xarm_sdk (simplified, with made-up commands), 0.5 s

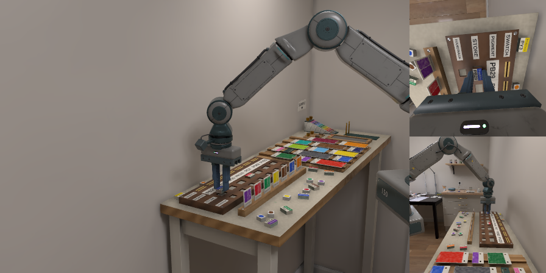R 613 -179 25, 0 0 -100, 77 -64 0, 20. Base. Camera 756 1027 491, -8 -96 -25, -100 9 -2
arm.set_servo_cartesian([613.3, -178.9, 25.5, -179.9, 0.0, 50.3])
arm.set_gripper_position(154)
base.move(0.0, 0.0, 0.0)

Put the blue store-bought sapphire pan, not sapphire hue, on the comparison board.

arm.set_servo_cartesian([612.0, -180.3, 21.5, -179.9, 0.0, 50.2])
arm.set_gripper_position(116)
